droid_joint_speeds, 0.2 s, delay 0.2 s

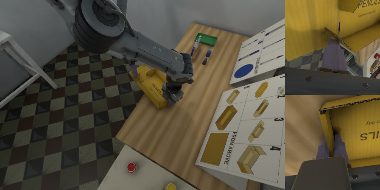R joints 48 6 -95 42 -52 -21 -124, 453 -82 818, 0 0 -100, -91 42 0, 11. L joints -16 18 -64 87 25 -24 -83, 207 -21 833, 51 -38 -77, 61 -46 64, 0. Torso joints 660. Base. Camera 530 -448 1445, -30 45 -84, 86 50 -4

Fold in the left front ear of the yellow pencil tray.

[0.00, 0.00, 0.00, 0.00, 0.00, 0.00, 0.00, 0.90, 0.19, -0.18, 0.05, -0.17, -0.13, -0.10, 0.03, 1.00, 0.000, 0.000, 0.000, 0.00]
